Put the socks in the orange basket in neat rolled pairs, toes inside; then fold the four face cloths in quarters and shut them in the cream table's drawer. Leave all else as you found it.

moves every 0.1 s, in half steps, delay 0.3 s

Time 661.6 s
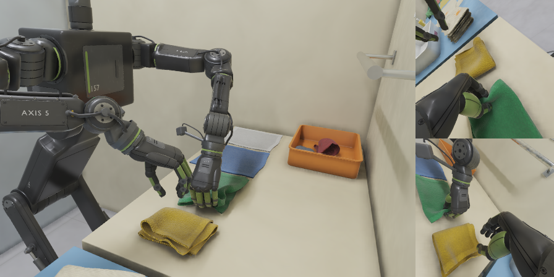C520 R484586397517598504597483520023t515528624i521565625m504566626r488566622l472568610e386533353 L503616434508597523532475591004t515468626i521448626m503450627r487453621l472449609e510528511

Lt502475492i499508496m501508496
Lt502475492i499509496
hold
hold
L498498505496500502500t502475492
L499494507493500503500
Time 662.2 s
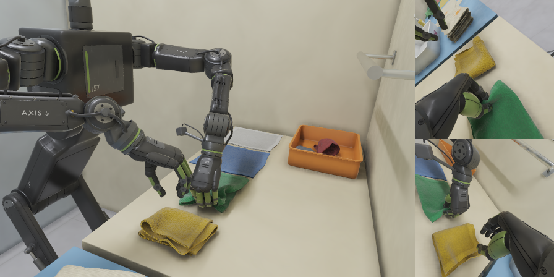C520 R484586398517598504597483520023t515528624i521565625m504566626r488566622l472568610e386533353 L503617435509597524532475591002t515468626i521451625m504450627r487453621l473451609e510528511

L502488510485500505500
L504482514479500507500e510506548
L505478515477500508500e509510555
L505476515475500509500e507518556
L505478515475502509500e505524559
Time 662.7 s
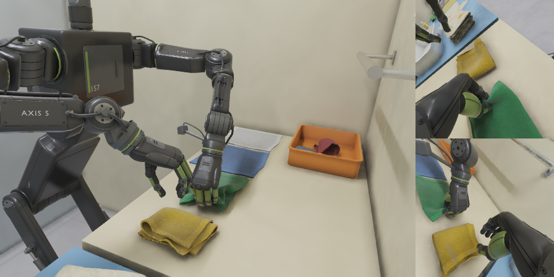C520 R484586397517598504597483520023t515528624i521565625m504566626r488566622l472568610e386533353 L503616435507598518532481593002t515467626i521451625m504450627r487453621l473451609e511529515

L504480518475502509500e502530563
L506478519476502511500e497536563
L507478521476502511500e494538560
L507478521475502509500
L509480520477500508500
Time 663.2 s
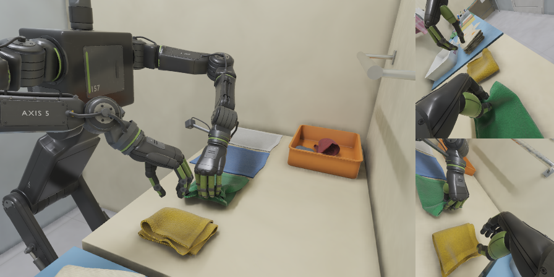C520 R484586397517598504597483520023t515528624i521565625m504566626r488566622l472568610e386533353 L504610438498600494534506594001t515466626i521451625m504450627r487453621l473451609e513535534

L507484516483500506500
L504490514489500505500
L501494508495500502500
hold
hold
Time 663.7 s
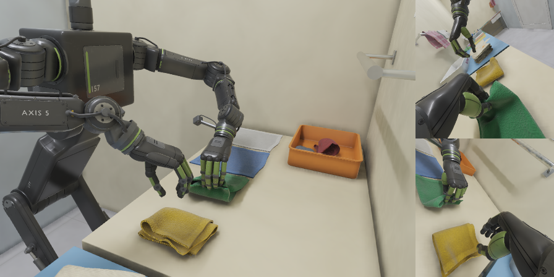C520 R484586398517598504597483520023t515528624i521565625m504566626r488566622l472568610e386533353 L506605442492597476534526591001t515466626i521450625m504450627r487453621l473451609e510543546

hold
hold
L500496504496500502500
L501492508495502502500
L504488514491502504500
L506482519487500506500
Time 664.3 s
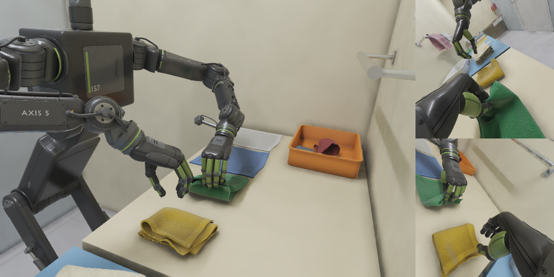C520 R484586397517598504597483520023t515528624i521565625m504566626r488566622l472568610e386533353 L507605443490596474533528590001t515466626i521450625m504450627r487453621l473451609e510544547

L510480528484500507500
L513478534479502507500
L516482537475502509500i499510496
L516486537475502509500
L517492538479502507500
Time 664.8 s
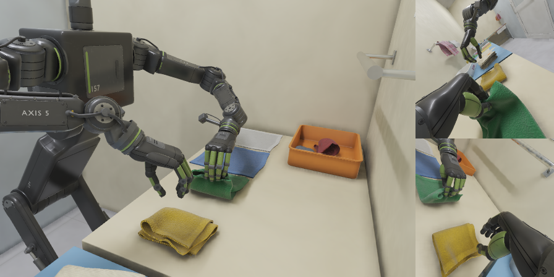C520 R484586398517598504597483520023t515528624i521565625m504566626r488566622l472568610e386533353 L509601448485591462533541585001t515466625i521450625m504450627r487453621l473451609e506550556

L517498538481502506500t502477492
L518502540484502507500
L518504540485502507500
L518504540487500506500e478530514
L518506540487500506500e474536510
